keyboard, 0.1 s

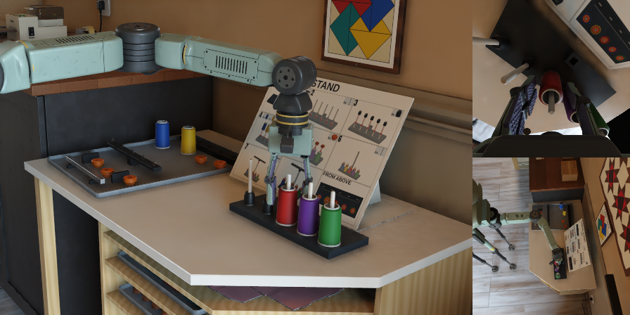R 116 461 1224, 0 100 0, 98 0 -20, 54. Base. Camera 538, 1 30 95, 100 -2 0

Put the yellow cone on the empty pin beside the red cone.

> r12
